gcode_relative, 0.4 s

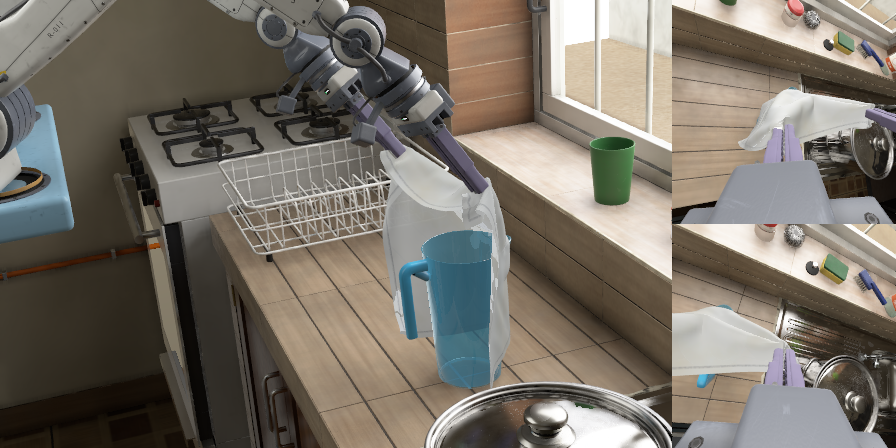R 870 -416 343, 52 -20 -83, 12 -95 30, 2. L 830 -221 343, 51 -37 -78, 6 -88 47, 2. Camera 368 -1581 807, 24 90 -37, 95 -29 -9

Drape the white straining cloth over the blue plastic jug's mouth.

T1 G91 G1 X-44.7 Y-10.5 Z-39.8 A3.5 B10.7 C0.3 S5.4
T2 G91 G1 X-43.9 Y-10.9 Z-39.4 A7.2 B11.3 C0.2 S0.0
